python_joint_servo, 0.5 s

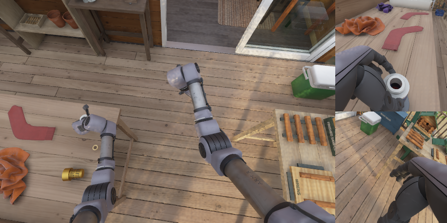R joints 35 -7 64 141 103 -77, 579 -202 974, 10 6 -99, -25 -96 -8, 96, tips 15 -12 123, 26 105 124, 5 106 125, -16 106 122, -40 102 103. L joints 16 2 58 -46 -63 140, 553 412 904, 57 13 -81, 32 -94 7, 32, tips 15 -14 124, 23 -76 126, 5 -45 62, -12 -43 56, -28 -40 50. Torso joints 630. Base. Camera 215 -9 1717, 36 -6 -93, -16 -99 0
right.servo_j([0.608, -0.122, 1.117, 2.463, 1.806, -1.344])
right.gripper.move(0.096)
right.move_thumb(0.015, -0.012, 0.123)
right.move_index(0.026, 0.105, 0.124)
right.move_middle(0.005, 0.106, 0.125)
right.move_ring(-0.016, 0.106, 0.122)
right.move_little(-0.040, 0.102, 0.103)
left.servo_j([0.277, 0.035, 1.017, -0.811, -1.101, 2.441])
left.gripper.move(0.032)
left.move_thumb(0.015, -0.014, 0.124)
left.move_index(0.023, -0.076, 0.126)
left.move_middle(0.005, -0.045, 0.062)
left.move_ring(-0.012, -0.043, 0.056)
left.move_little(-0.028, -0.040, 0.050)
torso.move(0.630)
base.move(0.000, 0.000, 0.000)

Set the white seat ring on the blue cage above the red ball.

right.servo_j([0.608, -0.122, 1.118, 2.463, 1.806, -1.345])
left.servo_j([0.283, 0.036, 0.985, -0.819, -1.082, 2.463])
left.gripper.move(0.017)
left.move_thumb(0.016, -0.022, 0.124)
left.move_index(0.022, -0.067, 0.124)
left.move_middle(0.005, -0.044, 0.063)
left.move_little(-0.027, -0.039, 0.051)
